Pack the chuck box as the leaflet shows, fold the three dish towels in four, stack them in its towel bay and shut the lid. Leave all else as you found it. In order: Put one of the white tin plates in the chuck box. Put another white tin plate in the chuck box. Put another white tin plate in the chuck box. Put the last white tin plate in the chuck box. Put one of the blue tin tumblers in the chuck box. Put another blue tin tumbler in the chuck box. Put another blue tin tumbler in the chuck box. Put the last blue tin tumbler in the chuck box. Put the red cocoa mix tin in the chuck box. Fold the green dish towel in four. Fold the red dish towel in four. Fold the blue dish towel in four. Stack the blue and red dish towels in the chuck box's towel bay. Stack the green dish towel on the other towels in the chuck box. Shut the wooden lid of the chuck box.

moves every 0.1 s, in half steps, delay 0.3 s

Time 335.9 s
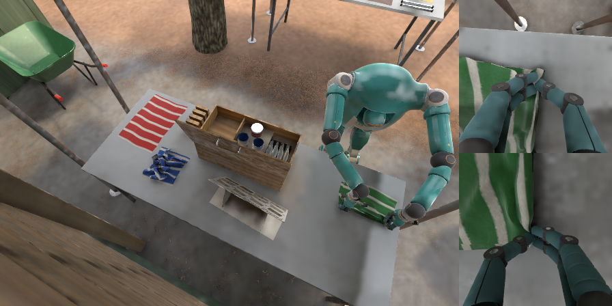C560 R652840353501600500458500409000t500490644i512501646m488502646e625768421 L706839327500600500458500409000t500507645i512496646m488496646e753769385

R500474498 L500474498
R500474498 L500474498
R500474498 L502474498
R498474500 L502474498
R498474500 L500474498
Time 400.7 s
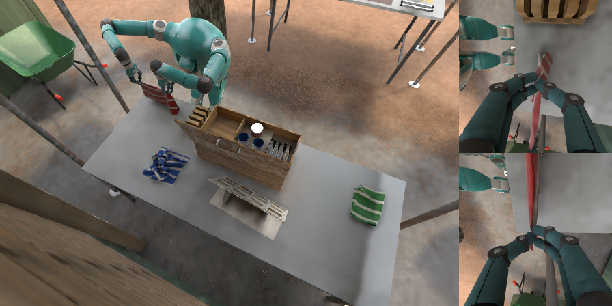C560 R337791555507599513458515410000t500493646i512503647m488504646e298729615 L392789529507599514458516410000t500508646i512494646m488496647e458742495

R481528458 L481530458
R481530458 L482530459
R481532458 L482532459
R481530462 L483532461
R487518477 L489518476
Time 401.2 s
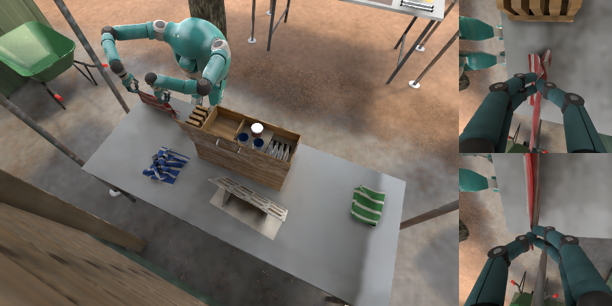C560 R332798543509598519458521411000t500493646i512503647m488504646e300733603 L386797517509598519459521411000t500508646i512494646m488496647e455747496

hold
L500500500
L500500500
hold
hold
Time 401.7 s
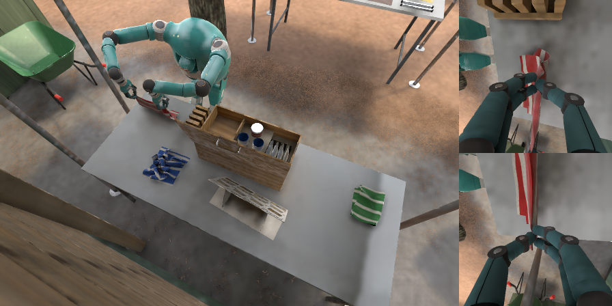C560 R328803536509598518458520411000t500493646i512503647m488504646e302737597 L383802510509598519459521411000t500508646i512494646m488496647e453750496

hold
R494516485498500501500 L493514486498500501500
R486532469497500502500 L487532470497500502500
R481540462494500502500 L484540462494500502500
R482538464494498502500 L483538461492500503500
R483536465493500505500 L482538464493500505500
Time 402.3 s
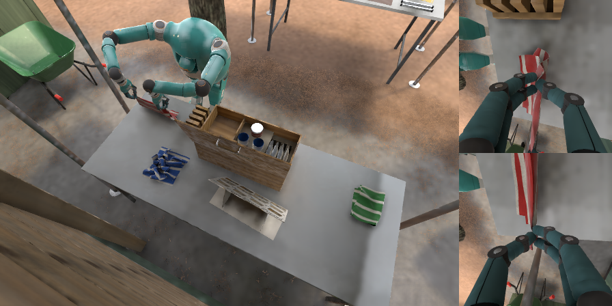C560 R328804535508598518458519411000t500493646i512503647m488504646e302738596 L383803509508598518459520411000t500508646i512494646m488496647e453751496

R485534464493500505500 L483538465495500503500
R483534465492500503500e511514478 L485536467494500502500
R483534465492500503500 L485534467492500503500
R483532465492500503500 L485532467492500503500
R485534467493500505500 L486534469492500503500
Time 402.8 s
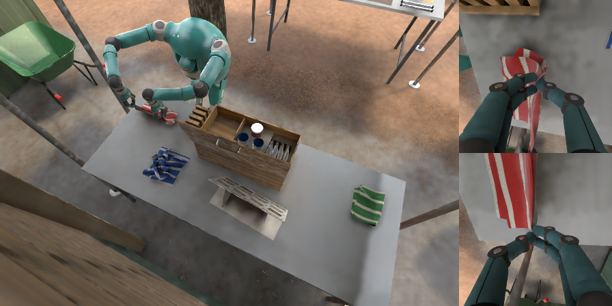C560 R323814525506599513458514410000t500493646i512503647m488504646e305744590 L378813499506599514458515410000t500508646i512494646m488496647e449755498

R485532467493500505500 L485532467493500505500
R486530469492500503500 L486532469493500505500
R484530470492500503500 L486530469492500503500
R484530470492500503500 L486530469491500504500
R486530469493500505500 L486532469491500504500
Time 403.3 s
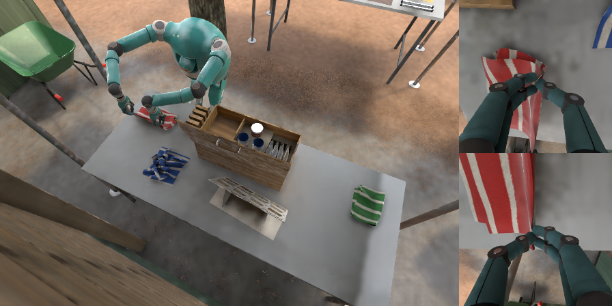C560 R319824515503600507458508410000t500493646i512503647m488504646e308749584 L374822490503600508458508410000t500508646i512494646m488496647e445758500

R487528470493500505500 L488530472492498503500
R492518481 L492518481
L497506495498500501500
R500500500498500501500
hold
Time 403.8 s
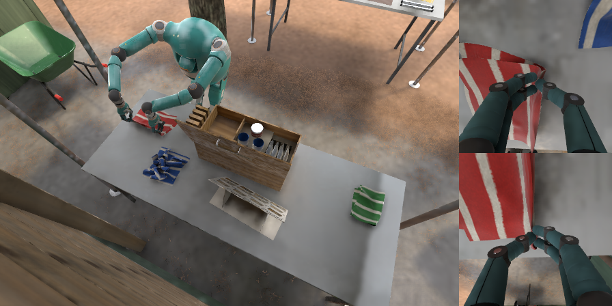C560 R315832507500600501458501409000t500493646i512503647m488504646e312755579 L370830481501600501458501409000t500508646i512494646m488496647e440762503

hold
hold
Rt500514492i500490494m500491495 Lt500486492i500509495m500511494
R500498500t500502497i500501498m500502498 L499498498t500497497i500499498m500499498
Rt500489500i500514500m500514500 Lt500510499i500488500m500486499
Rt500484500i500518500m500518500 Lt500515501i500484501m500482500
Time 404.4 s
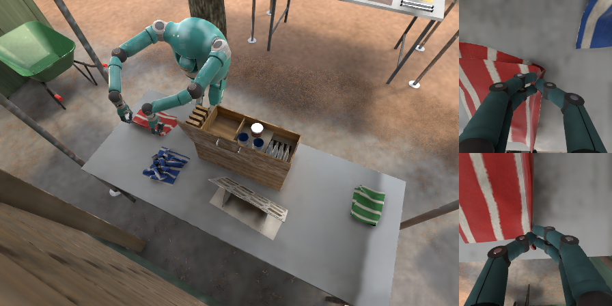C560 R315833506500600500458500409000t500492646i512503647m488504646e313755579 L369831481500600500458500409000t500508646i512494646m488496647e440762504

Rt500484501i500518500m500517501 Lt500516501i500485501m500482500
Rt500491501i500510501m500509501 Lt500508501i500491501m500490501
Rt500497500i500504500 Li500497500m500496500
hold
hold
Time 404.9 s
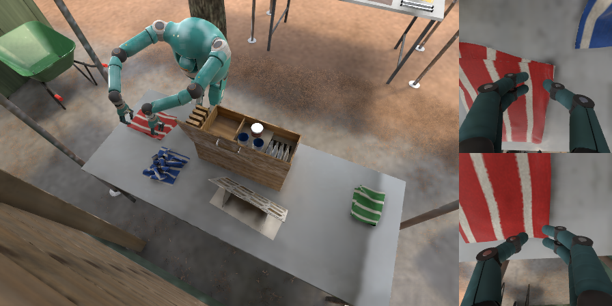C560 R315832506500600500458500409025t500478645i512520646m488521646e313755579 L369831481500600500458500409025t500522645i512480646m488479646e440762504

hold
R499500498
hold
R500494500 L500494500m500501500
R501486502 L500488500
R502480503 L501480502
R503476505 L503474505
R504470509e490476510 L505470511
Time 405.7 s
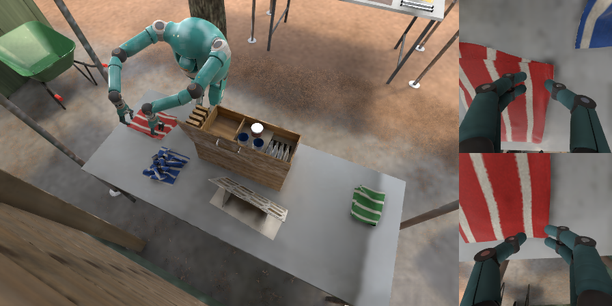C560 R315832506500600500458500409029t500477645i512522646m488522647e313755579 L369831481500600500458500409028t500523646i512478647m488478646e440762504

R505468518 L507470517
R512474531 L512474528
R515480543 L518478541
R517486554 L523484552
R518486558 L526486555
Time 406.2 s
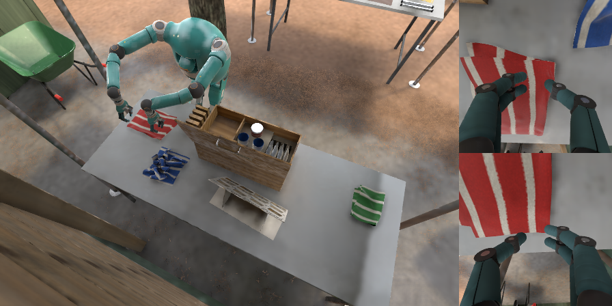C560 R316825508500600500458499409029t500477645i512522646m488522647e310750582 L371824483500600500458500409028t500523646i512478647m488478646e443759501

R520486557 L526486555503500501500
R520486557e481476542 L525486553
R513490544e485484535 L519488542
R506494520e495492513 L509494520
hold
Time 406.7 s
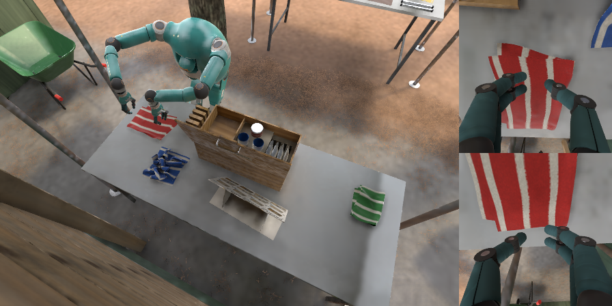C560 R320820522499600499458499409029t500477645i512522646m488522647e303745594 L377819496500600500458500409028t500523646i512478647m488478646e451756497

hold
hold
hold
R503512515500498500500t500504500i500496500m500495500 L510510515500496500500t500496500i500504500m500503500
R506524527 L520520530500492500500t500495500i500505500m500504500
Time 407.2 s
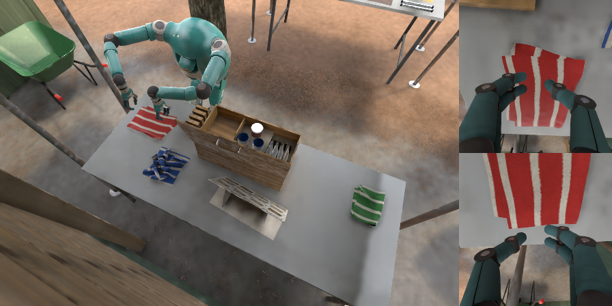C560 R322819528500600500458500409029t500477645i512522646m488522647e301743598 L379818501500600500458500409028t500523646i512478647m488478646e454756496

R508528533500498500500t500504500i500496500 L525526536500490500500t500495500m500504500
R507526532500496500500i500499500 L524524535500490500500t500496500i500505500m500504500
R507530532t500507498i500495499m500494498 L524526535500490500500t500498499i500502500m500501500
R506532530t500502500i500499500m500498500 L523528533502490499500t500493498i500505499m500505499
R504534524500498500500t500506498i500495498m500494498 L520532530502490499500t500498500i500501500m500501500
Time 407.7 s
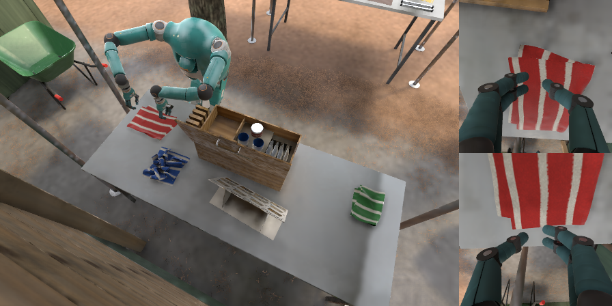C560 R323823533500600500459500409021t500480645i512519646m488518647e300744601 L383821506500600500462500407020t500519646i512482647m488482646e457758496

R502536518t500498501i500501501m500502501 L517536525500490500500t500494498i500505498m500504499
R502542511i500501501 L511542516500492500500t500502501i500499500m500500501
R501540504 L507544510500494500500
R499526503 L503528505500496500500i500498501
hold
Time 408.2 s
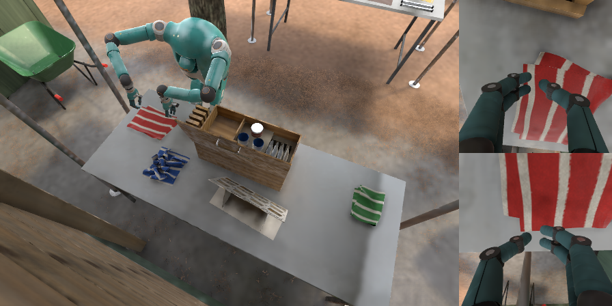C560 R325832540500600500461500408012t500485644i512515645m488513646e298747605 L388830515500600500471500404011t500514645i512486646m488485646e460763496

L500500500
hold
hold
hold
L499500498
hold
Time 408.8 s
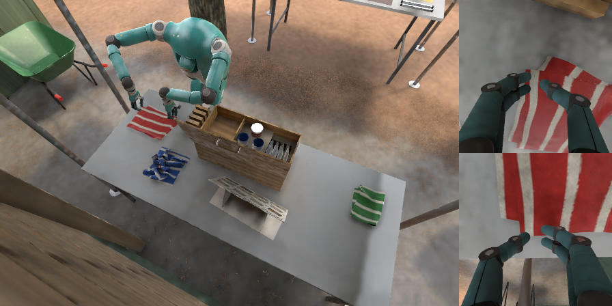C560 R325837541500600500461500408017t500482645i512517647m488516647e298750605 L389836516500600500474500403013t500515645i512485646m488485647e461767496

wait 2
R501510502 L499510503
R505520504502500499500 L501520504
R503522505 L501520504
R501516502 L499514503
R500514500 L500512500
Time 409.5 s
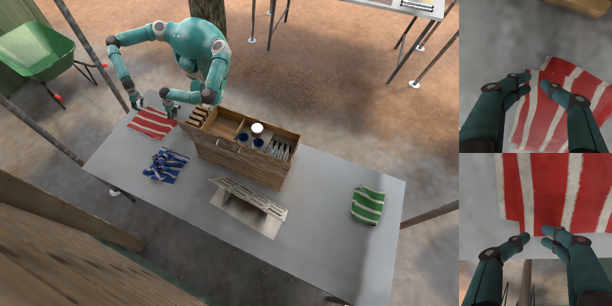C560 R325839541500600500461500408017t500482645i512517647m488516647e298751605 L389837516500600500474500403013t500515645i512485646m488485647e460767496

R502512499 L500510500
L500506500
Lt500501500
hold
Rm500501500
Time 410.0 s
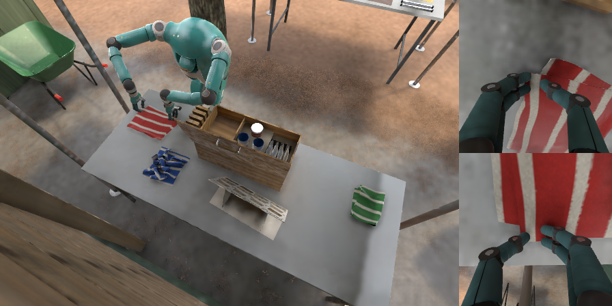C560 R326842541500600500461500408017t500482645i512516646m488516647e299753604 L389841516500600500474500403013t500515645i512485646m488485647e460769497

Rt500503501i500497501m500496500 Lt500497501i500504500m500505500
Rt500504500i500496500m500495500 Lt500496501
Rt500505500i500496500 Li500505500m500505500
Rt500505500i500495500m500495500 Lt500495500i500505500m500506500
Rt500505500m500495500 Lt500494500i500505500m500506500
Rt500505500i500496500m500495500 Li500505500m500506500
Rt500505500i500495500m500495500 Lt500494500i500505500m500506500
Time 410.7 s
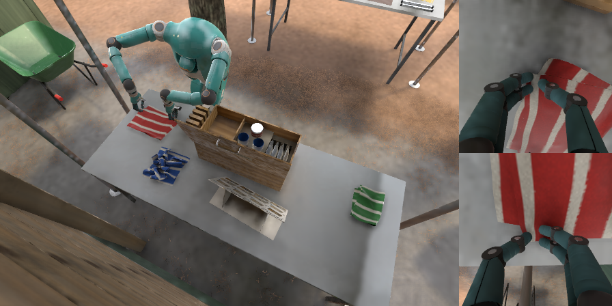C560 R326842541500600500461500408009t500486645i512513646m488512647e299753604 L389841516500600500474500403006t500512646i512489647m488490647e460769497

R499506503t500505500i500495500m500495500 Lt500494499i500505500m500507499
Rt500505500i500495500m500495500 Lt500493499i500505500
Rt500506500i500499500m500494500 Lt500497499i500501499m500504498
Rt500506499 Lt500491496i500505497m500509496
Rt500505497i500495498m500497498 Lt500485492i500510495m500514493
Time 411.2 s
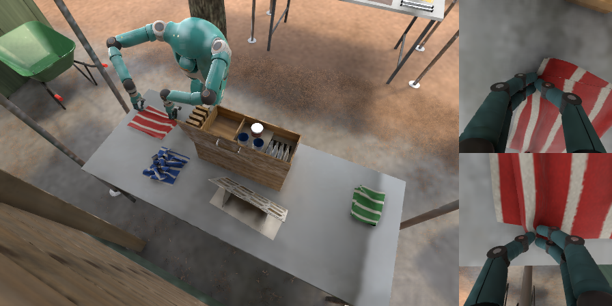C560 R326842541500600500461500408000t500492646i512509647m488506647e299753604 L389840517500600500474500403000t500506646i512495647m488495648e460769497

Rt500512494i500489496m500492496 Lt500482490i500513494m500516492
Rt500517491i500484494m500488493
Rt500517491m500487493 Lm500511495
Rm500488494
Rt500513493
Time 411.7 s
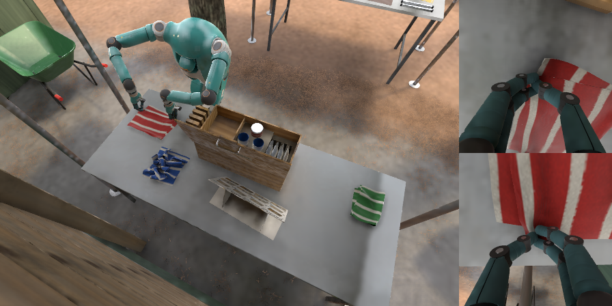C560 R326842541500600500461500408000t500495645i512507646m488502647e299753604 L389841517500600500474500403000t500502644i512497646m488500645e460769497

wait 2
R499494498 L499492498
R499486498e498486501 L498484497
R498478497e498482501 L498476494
R498472497e499484503 L498474494t500486493
R498466494e499482503 L497468492
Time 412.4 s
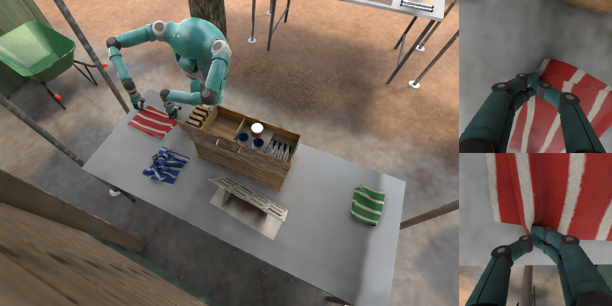C560 R326842541500600500461500408000t500499644i512501645m488502646e299753604 L389840516500600500474500403000t500502644i512498646m488501646e460769497

R500462493 L498464489t500504501i500498501m500495501
R500462493 L499464491
R499462491 L498462489t500503501
R499476496 L498476494t500498499i500503499m500500499
Li500503499
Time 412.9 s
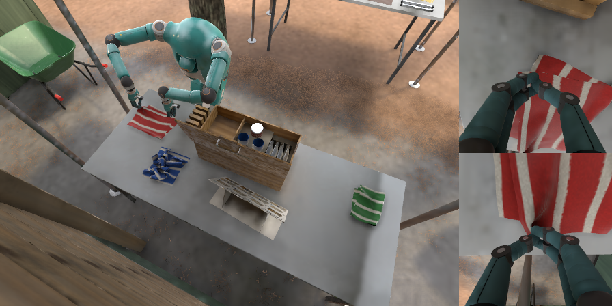C560 R325833540500600500461500408000t500499644i512501644m488502646e298748604 L388831514500600500474500403000t500503645i512497646m488499646e460765496

Lt500501500i500501499m500498500
hold
hold
Li500502500
Lt500500499
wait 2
L497510507t500501500i500501499m500498501
L495518513t500505501i500496500m500493502
L494522516t500512501i500490500m500487502
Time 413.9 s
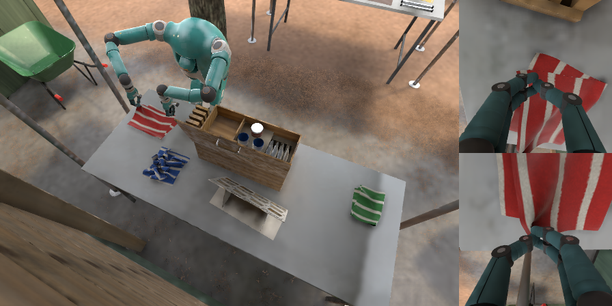C560 R325829539500600500461500408000t500499644i512501644m488502646e298746604 L388827513500600500474500403000t500504644i512497647m488498645e461762495

L495520513t500514501i500487500m500485501
L495522513
L494522516
L494520516t500501500m500498500
L495520513
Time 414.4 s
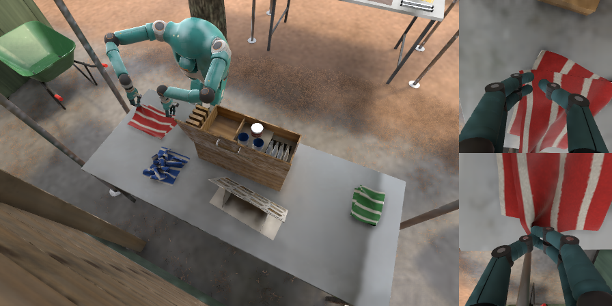C560 R325829539500600500461500408000t500499644i512501644m488502646e298746604 L387832516500600500474500403011t500516645i512488646m488486647e459765496

L496520512
L497518509m500501500
L498514504
L498512501t500499500
L500510500
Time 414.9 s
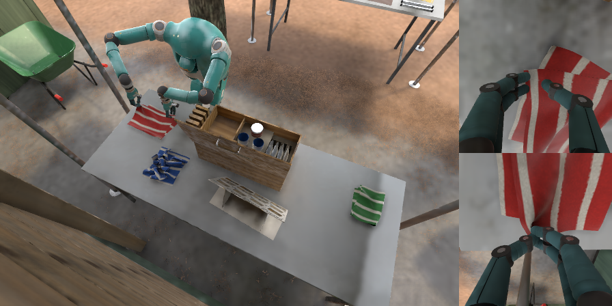C560 R325829539500600500461500408000t500499644i512501644m488502646e298746604 L385837520500600500474500403018t500518645i512484646m488483647e456768498

L500510500
L500512500
L500510500
L500506500
Lt500497499i500502499m500503499
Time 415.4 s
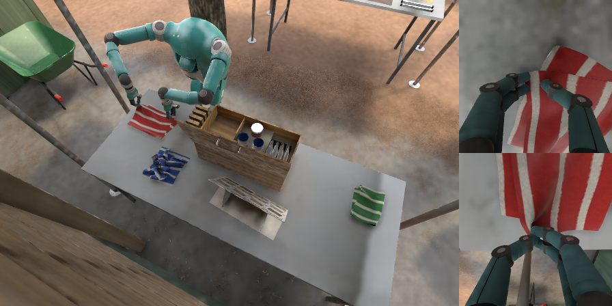C560 R325829539500600500461500408000t500499644i512501644m488502646e298746604 L385841520500600500474500403016t500517645i512484646m488484647e456770499

Lt500494498i500505499m500506498
Lt500493498
Li500504499
Lt500497500
Lt500500501i500501500m500501500
Li500500501
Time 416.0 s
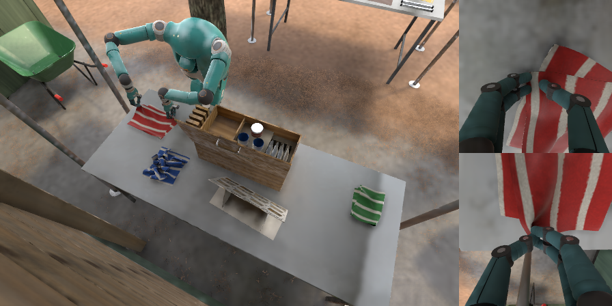C560 R325829539500600500461500408000t500499644i512501644m488502646e298746604 L385841520500600500474499403009t500513644i512487645m488487645e456771499

Lt500496498i500503499m500504499
Lt500490495i500508497m500508497
Lt500488495i500509497m500509497
hold
Li500505499m500505499
Lt500495499i500505499m500505499
hold
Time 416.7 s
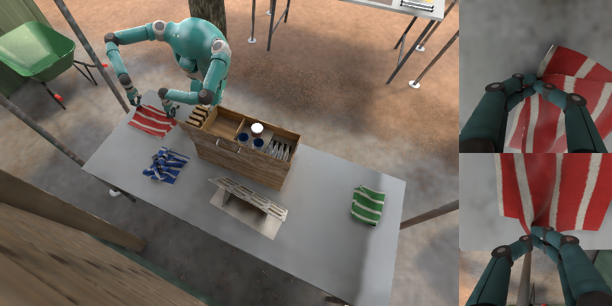C560 R325829539500600500461500408000t500499644i512501644m488502646e298746604 L385842520500600500474500403000t500504640i512495643m488495643e456771499

Li500505498m500506498
Lt500494497i500506498
L502496499m500507498
L502490499e499488496
L499486498t500493497
L498484497i500506497
L499478496t500507504i500496502m500497502
L498474494t500503504i500500502m500500502
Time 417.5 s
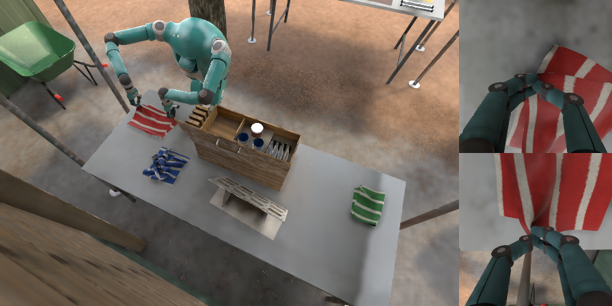C560 R325829539500600500461500408000t500499644i512501644m488502646e298746604 L385841520500600500474500403000t500502641i512496644m488497644e456770498

L499468491t500504502i500497501m500498501
L499466488t500495498i500504498m500505498
L499466488t500488494i500510496m500510495
L499472491t500487494i500511496m500511495
L499484496t500494498i500505499m500505498
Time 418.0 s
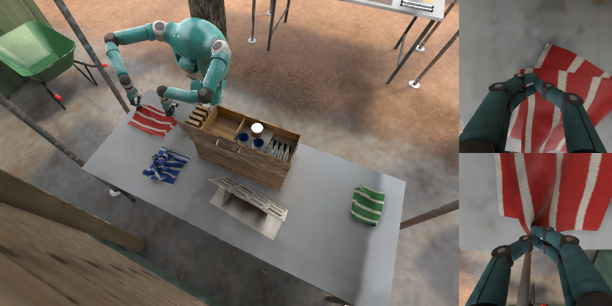C560 R325829539500600500461500408000t500499644i512501644m488502646e298746604 L385834519500600500474500403000t500506645i512495646m488495646e456766497

Lt500502501i500499501m500500501
Lt500501501
L500500500500496500500
L499504503500482500500t500503500i500497500m500497500
L499506506500470500500t500509501i500491501m500491500
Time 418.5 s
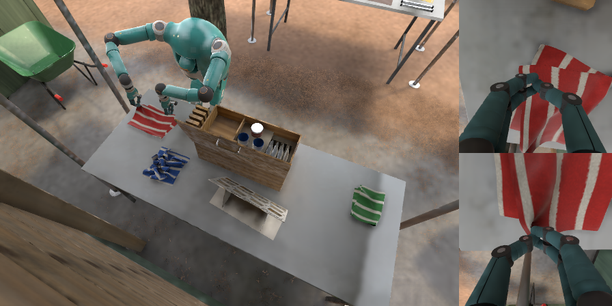C560 R325829539500600500461500408000t500499644i512501644m488502646e298746604 L385828517500600500474500403000t500504644i512496646m488497646e457763496

L498508508502464499500t500513501i500488501m500487500
L498506508502462499500
L499506506500462500500i500494500
L499506506500462500500
L498508508500462500500
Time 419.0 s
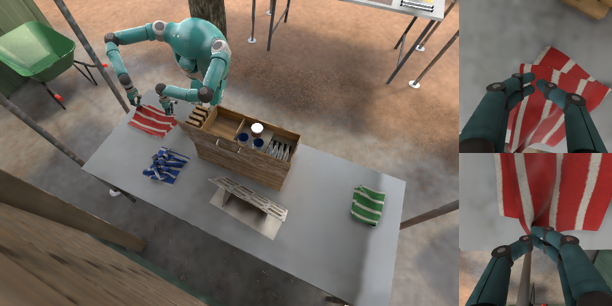C560 R325829539500600500461500408000t500499644i512501644m488502646e298746604 L385829518500600500493500400005t500512645i512489647m488490646e456764497

L498508508500462500500
L497506507502462499500
L499506506502462499500
L499508506500462500500
L500508507500462500500
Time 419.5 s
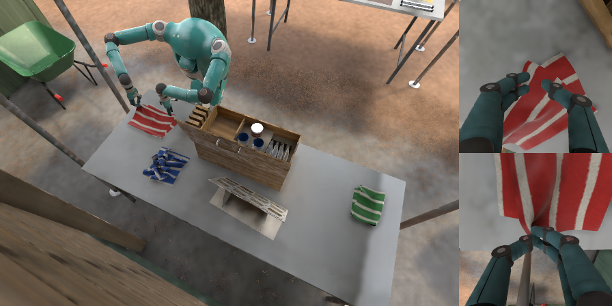C560 R325829539500600500461500408000t500499644i512501644m488502646e298746604 L384831520500600500529500404017t500518646i512483647m488483646e456767498

L498506508500462500500
L498506508500462500500
L499508506502464499500
L499508506502462499500e498506501
L499506506500462500500e499506503
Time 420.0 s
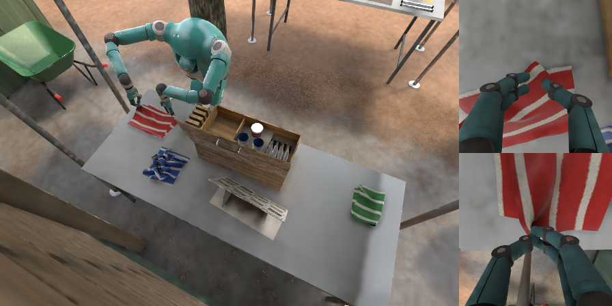C560 R325829539500600500461500408000t500499644i512501644m488502646e298746604 L384833522500600500561500421018t500518646i512483647m488483646e455770499

L497506509500466500500e502550518
L496508508501468502500e507620549
L499512503500468500500e506644569
L503512498499474498500e502600559
L504516499e502544530
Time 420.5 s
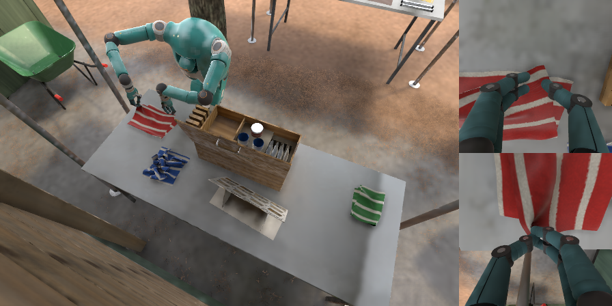C560 R325829539500600500461500408000t500499644i512501644m488502646e298746604 L383835524500600500584500446018t500518646i512483647m488483646e455775501

L500514500
L500508500500500500500
hold
hold
hold
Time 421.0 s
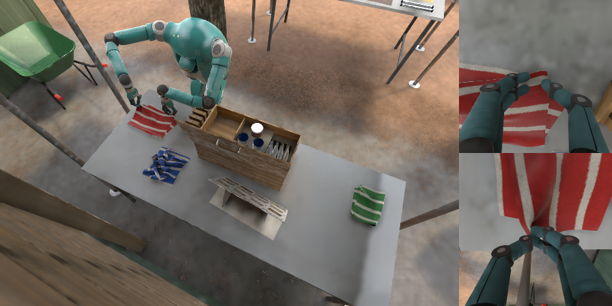C560 R325829539500600500461500408000t500499644i512501644m488502646e298746604 L384838525500600500592500461018t500518646i512483647m488483646e456797512

L498502501
L497506499
L497510499
L498510501
L497510502
L496508501
L498506501
